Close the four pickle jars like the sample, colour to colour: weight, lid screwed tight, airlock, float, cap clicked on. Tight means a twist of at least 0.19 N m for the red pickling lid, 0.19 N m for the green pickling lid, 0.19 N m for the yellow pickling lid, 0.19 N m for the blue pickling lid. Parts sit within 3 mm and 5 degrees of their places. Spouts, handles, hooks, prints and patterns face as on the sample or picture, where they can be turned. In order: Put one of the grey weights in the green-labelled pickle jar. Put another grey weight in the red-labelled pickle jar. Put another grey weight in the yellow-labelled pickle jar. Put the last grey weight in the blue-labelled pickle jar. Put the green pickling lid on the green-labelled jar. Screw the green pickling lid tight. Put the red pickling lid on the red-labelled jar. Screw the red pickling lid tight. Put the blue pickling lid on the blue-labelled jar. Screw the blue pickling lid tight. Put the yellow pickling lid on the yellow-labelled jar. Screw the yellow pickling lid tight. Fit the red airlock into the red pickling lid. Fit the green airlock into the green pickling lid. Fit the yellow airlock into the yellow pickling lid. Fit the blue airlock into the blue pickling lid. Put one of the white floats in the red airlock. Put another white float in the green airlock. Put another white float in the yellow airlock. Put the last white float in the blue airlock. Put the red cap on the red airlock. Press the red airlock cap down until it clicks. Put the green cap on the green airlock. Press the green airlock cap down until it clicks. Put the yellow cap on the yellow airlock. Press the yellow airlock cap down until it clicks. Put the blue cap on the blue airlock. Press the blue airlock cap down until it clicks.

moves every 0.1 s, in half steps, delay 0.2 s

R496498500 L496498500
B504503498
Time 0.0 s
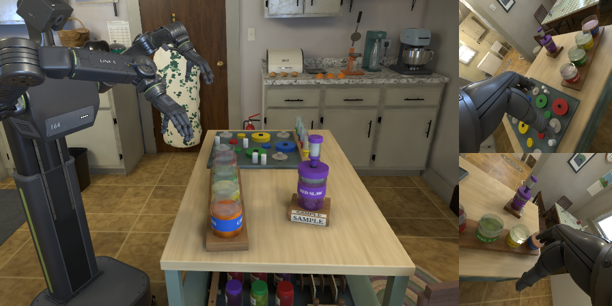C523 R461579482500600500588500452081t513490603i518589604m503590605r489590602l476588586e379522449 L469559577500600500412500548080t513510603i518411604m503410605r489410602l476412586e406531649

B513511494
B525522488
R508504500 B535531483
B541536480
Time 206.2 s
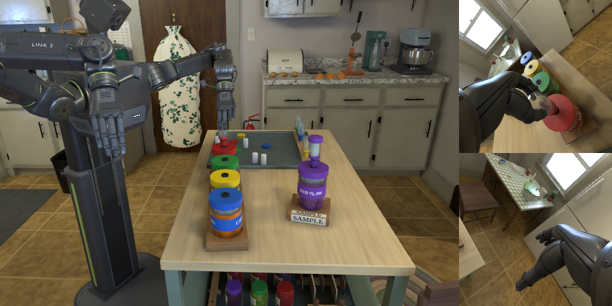C523 R439561421500600500532500405081t513490603i518589604m503590605r489590602l476588586e355514434 L493590529500600500497500600026t514481604i521442606m505442605r491464547l482465543e488542626

Lt500501500
Lt500501500i500498500m500498500
Lt500502500i500498500m500498500
Lt500505500i500494500m500494500r500501501l500500501
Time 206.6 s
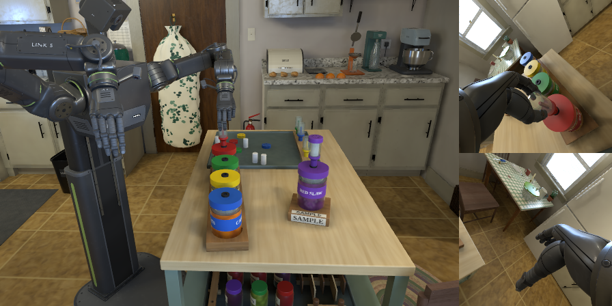C523 R439561421500600500532500405081t513490603i518589604m503590605r489590602l476588586e355514434 L493590529500600500499500600029t513483604i521440606m505441605r491464547l482465543e488542626

L498498502m500494500r500500503l501502502
L498494500t500503500m500496500r500501503l501502505
L498484500i499499500r500502506l500501503
L498472500r500500503l500500502
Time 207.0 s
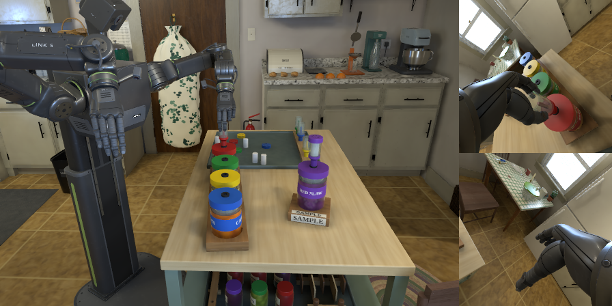C523 R439561421500600500532500405081t513490603i518589604m503590605r489590602l476588586e355514434 L493590529500600500499500600038t513486604i521435606m505436605r491465548l482465544e488542626

L500464502t500499500r500500503l500500501
L502462502t500497500i500503500m500502500r500500503l501500503
L504470502t500495500i500506500m500505500
L502480502t500495500
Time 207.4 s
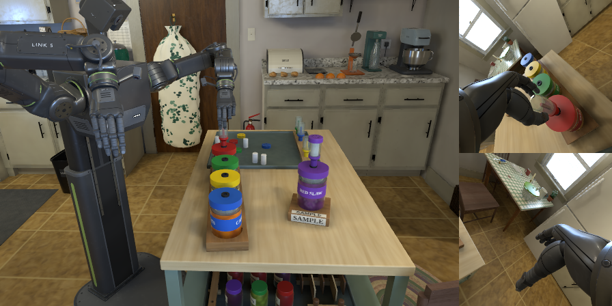C523 R439561421500600500532500405081t513490603i518589604m503590605r489590602l476588586e355514434 L493587529500600500499500600040t513487604i520434606m505434605r491465553l482467547e488541626

Lt500495500i500506500m500505500l500500501
Lt500496500i500506500m500505500
Lt500496500i500506500m500505500
Lt500496500i500506500m500505500
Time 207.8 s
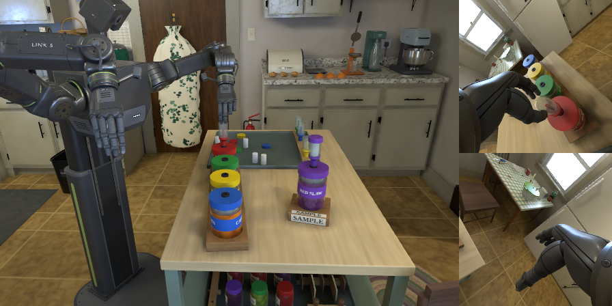C523 R439561421500600500532500405081t513490603i518589604m503590605r489590602l476588586e355514434 L494583529500600500499500600028t513482605i520441606m505440605r491466555l482467550e488540626

Lt500496500i500506500m500505500
L498498500t500495500i500506500m500505500
Li500506500m500505500
Lt499495500i500506500m500505500
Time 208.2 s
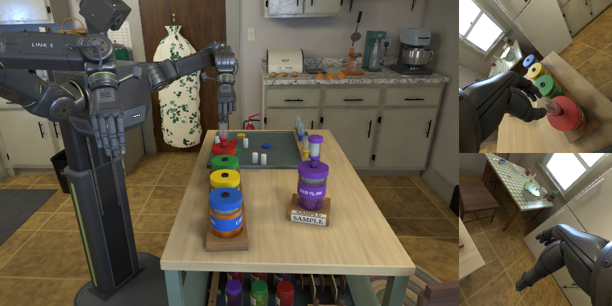C523 R439561421500600500532500405081t513490603i518589604m503590605r489590602l476588586e355514434 L494583529500600500499500600018t513478605i520448606m505446605r491466555l482467550e488540626

Lt499495500i500507500m500505500
L498500502t500495500m500505500
L498506502t500495500m500505500
L498512502t500495500m500505500
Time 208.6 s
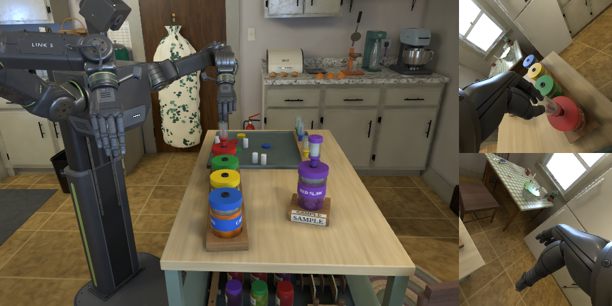C523 R439561421500600500532500405081t513490603i518589604m503590605r489590602l476588586e355514434 L494583529500600500499500600005t512472605i520456606m505452605r491466555l482467550e488540626

L498522502t500495500
L498528500i500501500m500501500
L498528500t501494498i499503499m500503498l500500499
L498528502t501491497i499505498m500504498r500500498l500500498
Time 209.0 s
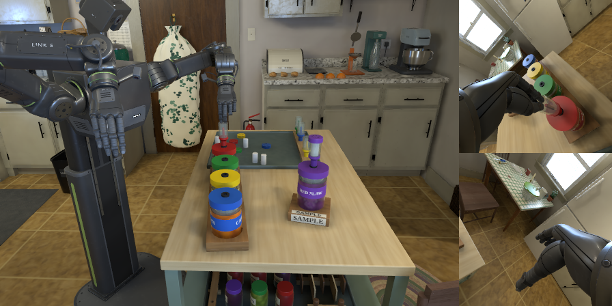C523 R439561421500600500532500405081t513490603i518589604m503590605r489590602l476588586e355514434 L494585529500600500499500600000t513467605i520458606m505457606r491466555l482467550e488541626

L498530502t501489496i498505498m500504498l501500498
L500534504t501486494i498506497m500504498r500500498l501500498
L500536506t501487495i499504498m500503499r500500498l501499498
Li499504498r500500498l501500498
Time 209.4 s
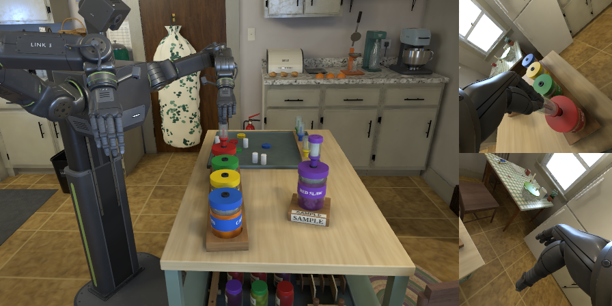C523 R438561421500600500532500405081t513490603i518589604m503590605r489590602l476588586e355514434 L494586528501600499499501600000t513465605i519460605m505461603r491466554l482467549e488542626

L500528508t501486494i499504498r500500498l500500498
L500522508r500500498l500500498
L500514508r500500498
L500506508r500500498l500499498
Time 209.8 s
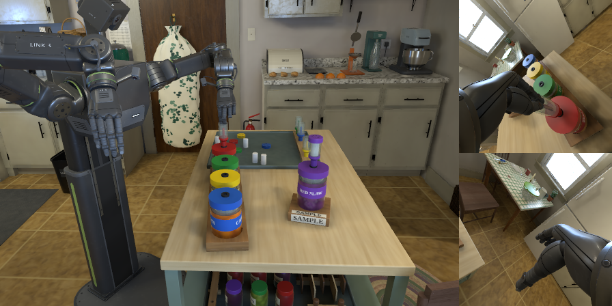C523 R438561421500600500532500405081t513490603i518589604m503590605r489590602l476588586e355514434 L494587528502600498499502600000t513466605i519461604m505463602r491466551l482467546e488542627

L500502506t500493498i500501500m500498502r500499498
L500500504t500495499i500499500m500498502
L498500504i500499500m499498501
Lt500496498r500499501l500500501
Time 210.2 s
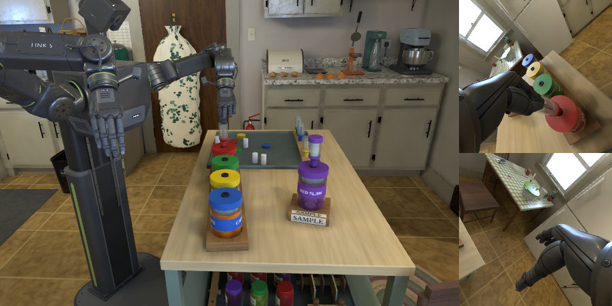C523 R439561421500600500532500405081t513490603i518589604m503590605r489590602l476588586e355514434 L494586529501600499499501600000t513466604i520461605m505462603r492466549l482466544e488542627

Lt500492497i500501499m499500500r500500502l500501502
Lt501486494i499504498m500503498r500500501l500500501
Lt502486495i499505498m500504498r500500499l500500499
hold
L500498502i498504498r500499498l500499498
L500484502e498486498
L504466504500498500500t501489496i499503499m500503499
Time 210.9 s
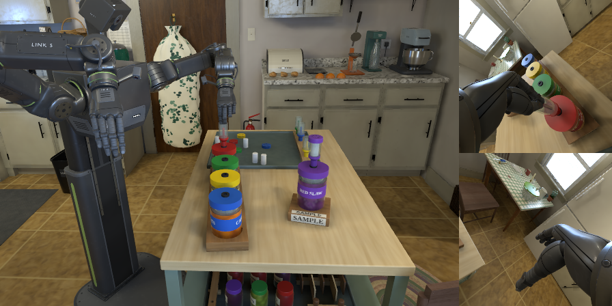C523 R439561421500600500532500405081t513490603i518589604m503590605r489590602l476588586e355514434 L494586529500600500499500600000t512464604i520461604m505461603r492465549l482466544e488542626

L523452521500490500500t501496498i501495501m500496500r500500501l501500501
L545448543500480500500t501512501i502483503m501482503l501502504
L567460560500466500500t500524501i501474501m501477502r500501504l500501504
L582478572500458500500t500525501i500476501m500475501l500501503
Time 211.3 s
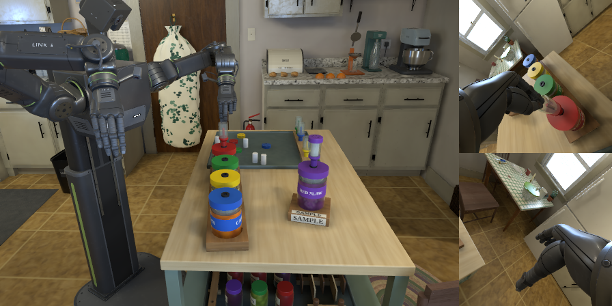C523 R439561421500600500532500405081t513490603i518589604m503590605r489590602l476588586e355514434 L495583529500600500498500600000t512464604i520460605m505460604r492464548l482465543e487540627

L594494582500452500500i499483498
L602508590500450500500i499491498r500500502l500500501
L608516595500450500500l500500501
L612520599500450500500r500500502l500500501
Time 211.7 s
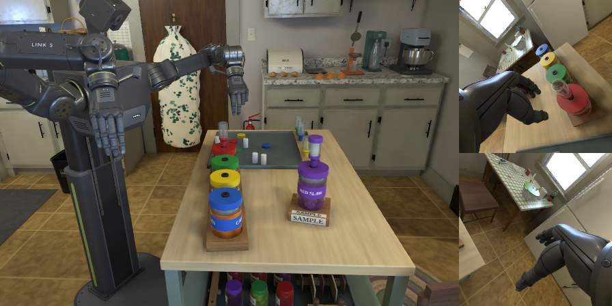C523 R439561421500600500532500405081t513490603i518589604m503590605r489590602l476588586e355514434 L506578539500600500479500598041t513488605i520435607m505433606r492465552l482467547e483544633

L613522603502450500500l500500501
L613524605502450500500r500500502l500500501
L611526607502450498500
L609526607502448498500r500501501
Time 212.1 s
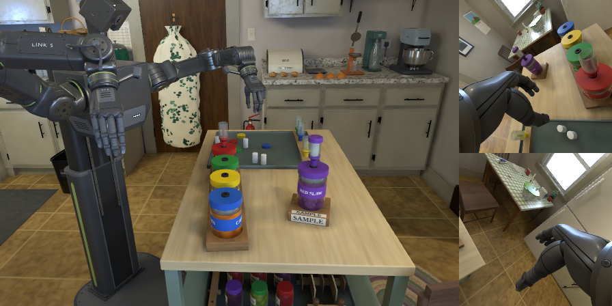C523 R439561421500600500532500405081t513490603i518589604m503590605r489590602l476588586e355514434 L526581555499600499452500588047t513490605i520431605m505431605r492465554l481467548e478550640

L605528610502448498500r500501501l501501501
L601526610502448498500
L599526614502452498500
L597526616500456498500
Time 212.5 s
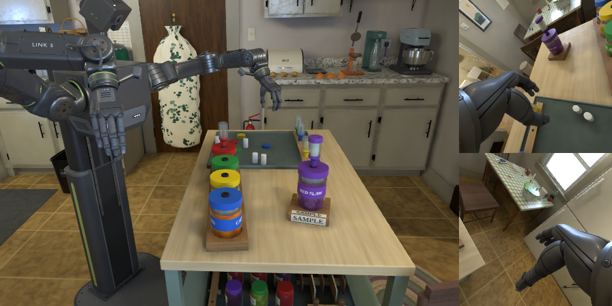C523 R439561421500600500532500405081t513490603i518589604m503590605r489590602l476588586e355514434 L540585569499600499433500574047t513490605i520431605m505431605r492466555l482467549e477552642

L593528620500458498500
Re504500500 L589528624502460498500e508494494
L583530628502458498500e510492492
L579528632502458498500
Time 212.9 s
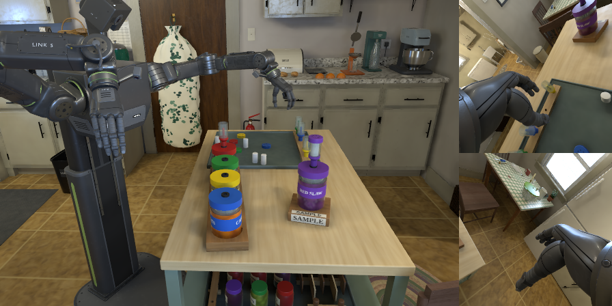C523 R439561421500600500532500405081t513490603i518589604m503590605r489590602l476588586e355514434 L556589586499600499417500556047t513490605i520431605m505431605r492466556l482467550e476554642

L573532634502454498500
L567534634502452498500
L561536627502448498500
L555538617502448498500
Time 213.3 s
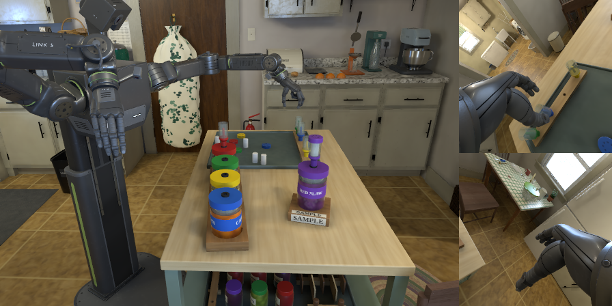C523 R439561421500600500532500405081t513490603i518589604m503590605r489590602l476588586e355514434 L569593605499600499407500537047t513490605i520431605m505431605r492466556l482467550e478553641

L551548605502452498500
L546560595502460498500
L534564571502472498500
L519560544502482498500
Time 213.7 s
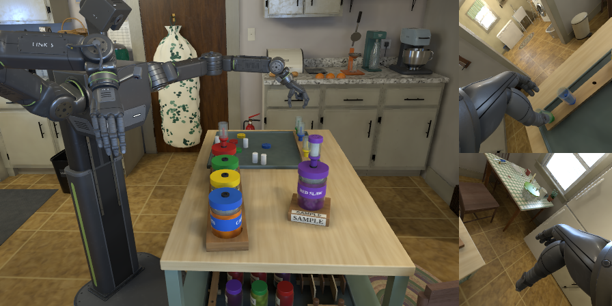C523 R439561421500600500532500405081t513490603i518589604m503590605r489590602l476588586e355514434 L578600623499600498401499511047t513490605i520431605m505431605r492466556l482467550e481552638

L508544520
hold
hold
L498500500502500500500
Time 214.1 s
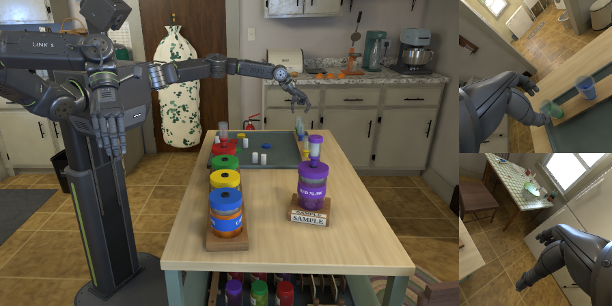C523 R439561421500600500532500405081t513490603i518589604m503590605r489590602l476588586e355514434 L582609632500600499400500499047t513490605i520431605m505431605r492466556l482467550e485554633

hold
L496498498
L496498498
hold
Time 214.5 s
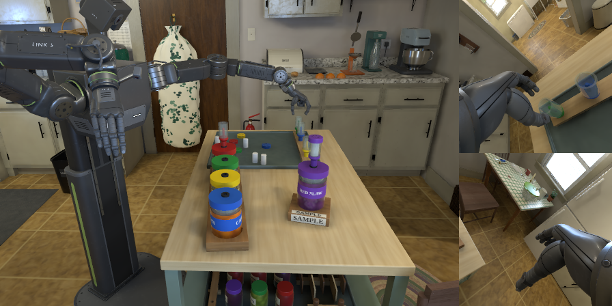C523 R439561421500600500532500405081t513490603i518589604m503590605r489590602l476588586e355514434 L583610633500600499400500498047t513490605i520431605m505431605r492466556l482467550e486555632

hold
L496504498
L494512498
L494524498
L494532498t500498500i500502500m500502500
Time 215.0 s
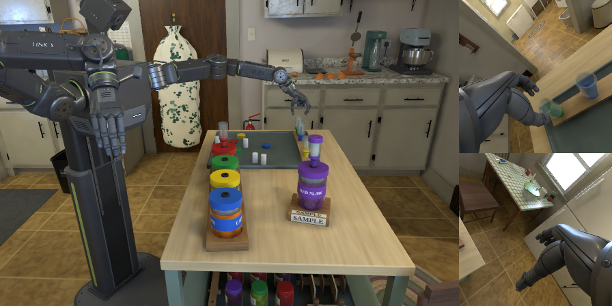C523 R439561421500600500532500405081t513490603i518589604m503590605r489590602l476588586e355514434 L583611633500600500400500498047t513490605i520431605m505431605r492466556l482467550e486555632

L496536498t500495500i500505500m500505500
L496536500
L496526500t500496500i500505500m500505500
Lt500496500i500505500m500505500
